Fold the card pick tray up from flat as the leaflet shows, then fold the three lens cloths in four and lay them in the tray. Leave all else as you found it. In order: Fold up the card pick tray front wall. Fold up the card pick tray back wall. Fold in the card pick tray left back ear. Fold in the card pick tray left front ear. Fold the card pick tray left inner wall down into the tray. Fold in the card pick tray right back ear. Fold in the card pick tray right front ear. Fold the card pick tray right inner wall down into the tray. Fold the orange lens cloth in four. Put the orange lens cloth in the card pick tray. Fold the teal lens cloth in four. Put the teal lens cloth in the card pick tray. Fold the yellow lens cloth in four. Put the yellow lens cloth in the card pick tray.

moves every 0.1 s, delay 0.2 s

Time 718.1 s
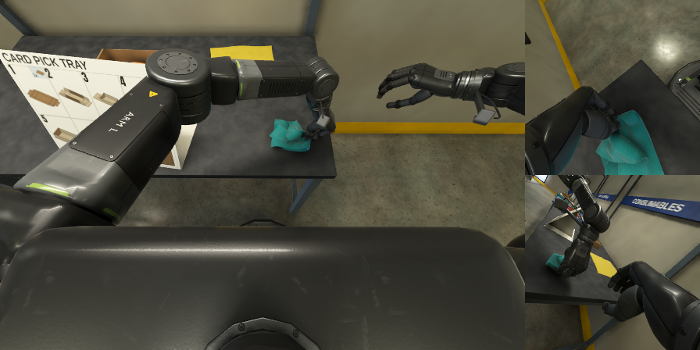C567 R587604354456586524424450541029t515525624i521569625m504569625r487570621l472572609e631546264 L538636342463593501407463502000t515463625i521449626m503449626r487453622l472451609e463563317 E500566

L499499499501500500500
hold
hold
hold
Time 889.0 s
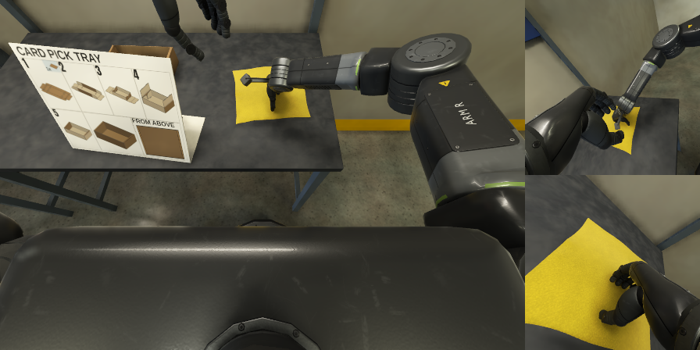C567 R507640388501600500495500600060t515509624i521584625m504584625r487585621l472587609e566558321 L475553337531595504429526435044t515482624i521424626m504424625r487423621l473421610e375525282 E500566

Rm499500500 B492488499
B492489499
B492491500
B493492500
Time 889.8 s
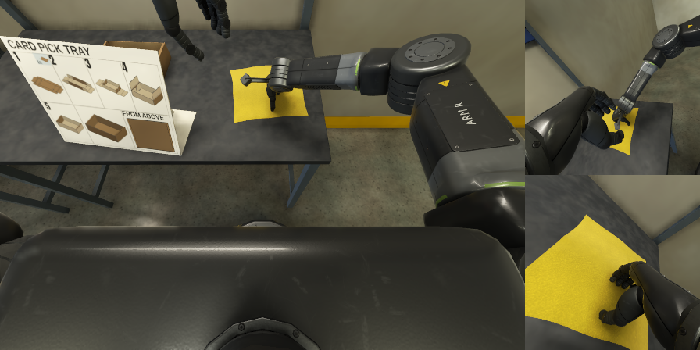C567 R507640388501600500495500600060t515509624i521584625m504584625r487585621l472587609e566558321 L475553337531595504429526435044t515482624i521424626m504424625r487423621l473421610e375525282 E500566

Rm501500500
hold
hold
Rt501500500
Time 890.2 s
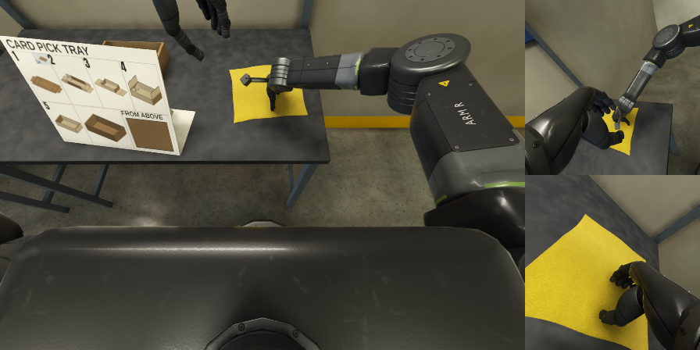C567 R507640388501600500495500600060t515509624i521584625m504584625r487585621l472587609e566558320 L475553337531595504429526435044t515482624i521424626m504424625r487423621l473421610e376525281 E500566

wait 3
R501500499m499500500
R501501499
hold
R501502497
R501502493m500500501
R501502487500501500500
R502502481500502500500
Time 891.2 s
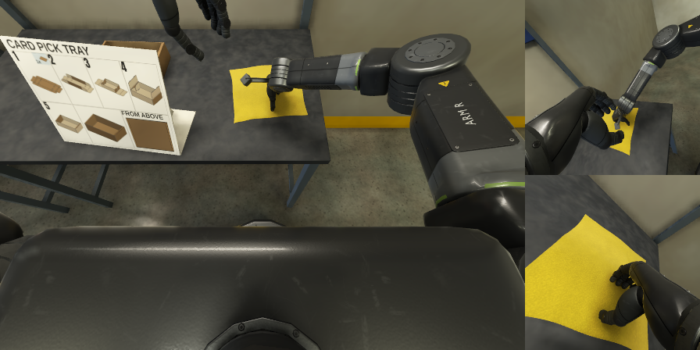C567 R507640388501600500495500600060t515509624i521584625m504584625r487585621l472587609e566558320 L475553337531595504429526435044t515482624i521424626m504424625r487423621l473421610e375525281 E500566

R502503476500502500500t500499500
R503503473499503500500
R503502473499503500500
R503503473499503500500m501499500
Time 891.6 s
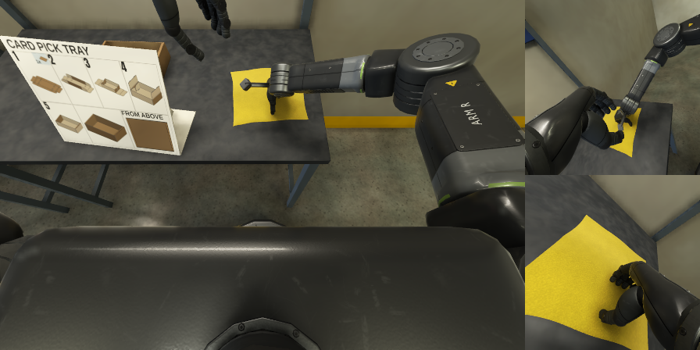C567 R507640382501600501497499600060t515510624i521584625m504585626r487585621l472587609e570558320 L475553337531595504429526435044t515482624i521424626m504424625r487423621l473421610e376525281 E500566

R503503473m501498500
R503503473499502500500t500498500
R503503473499503500500
R503503473
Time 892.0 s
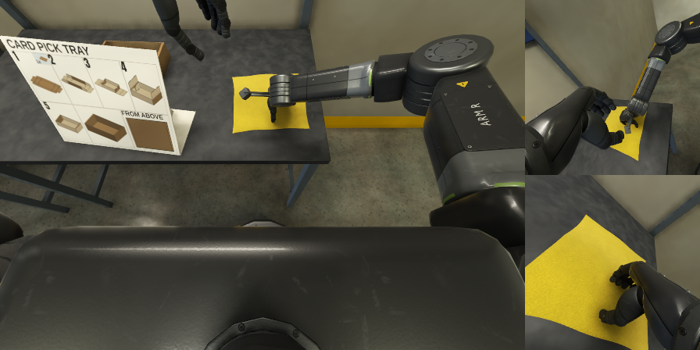C567 R508640373501600501501499600059t515510624i521584625m504585625r487585621l472587609e574558319 L475553337531595504429526435044t515482624i521424626m504424625r487423621l473421610e376525281 E500566

R502503472499503500500
R503503473
R503503473500503500500m499499500
R503503473500503500500
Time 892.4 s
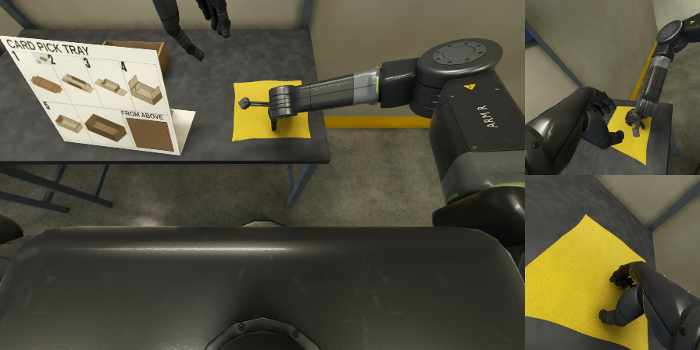C567 R509640364501600501504499600060t515509624i521584625m505584625r487585621l472587609e577558318 L475553337531595504429526435044t515482624i521424626m504424625r487423621l473421610e375525281 E500566

R503502473t499498501
R503502476499501500500
R503503481
R502503488
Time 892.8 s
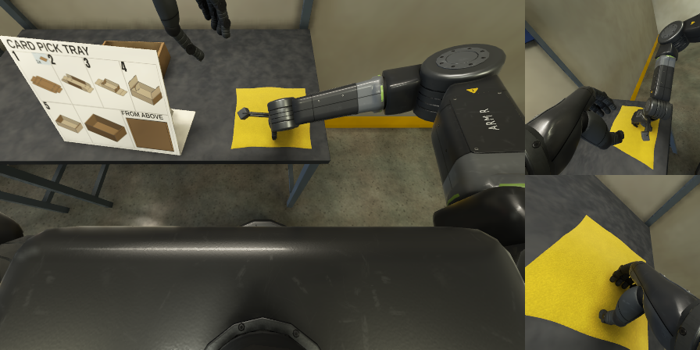C567 R509640355500600501508499600060t515509624i521584625m504584625r487585621l472587609e579560317 L475553337531595504429526435044t515482624i521424626m504424625r487423621l473421610e375525281 E500566

Rt501501500i500498500m500499500r500496500l500496500
Rt501509499i500494500m500497500r500494500l500494500
Rt501515498i499491499m500495499
Rt501515498i499492499m500494499r500496500l500496500
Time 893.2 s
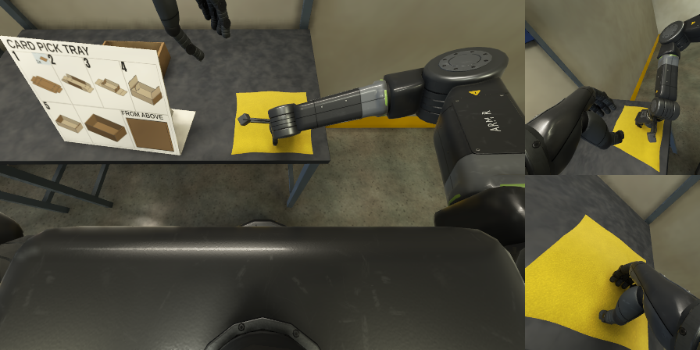C567 R510640350500600500508500600060t515509625i521584625m504584625r487584621l472586610e580560317 L475553337531595504429526435044t515482624i521424626m504424625r487423621l473421610e375525281 E500566

R501502498t501511499i500493500m500493500r500494500l500494500
R501501492t500504500i500495500m500494500r500492500l500493500
R500501485r500492500l500493500
R500502480500501500500t500498500i500497500m500496500r500494500l500494500
